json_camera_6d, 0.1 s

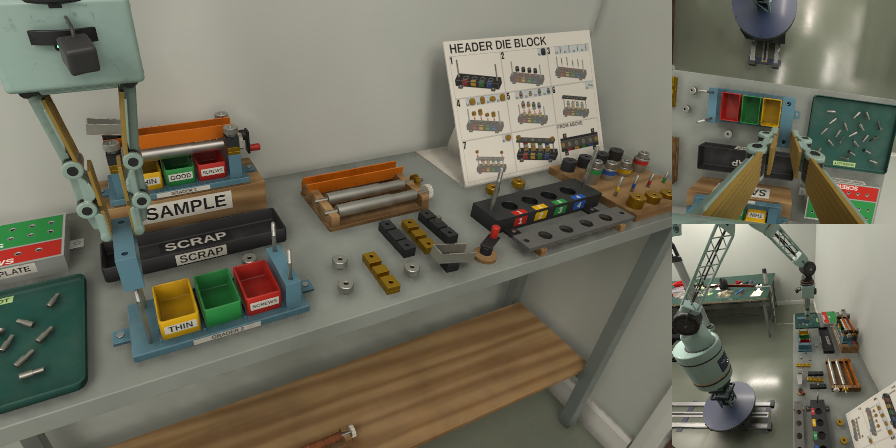R -259 -11 548, -2 83 56, -91 21 -35, 21. Base. Camera 472, 3 -83 -56
{"arm": {"position": [-0.259, -0.011, 0.548], "rotation": [0.411, 0.517, -0.751, -0.911, 0.211, -0.353], "gripper": 0.021}, "base": [0.000, 0.000, 0.000]}

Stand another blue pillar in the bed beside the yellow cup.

{"arm": {"position": [-0.258, -0.006, 0.551], "rotation": [0.411, 0.517, -0.751, -0.911, 0.212, -0.353], "gripper": 0.012}, "base": [0.000, 0.000, 0.000]}
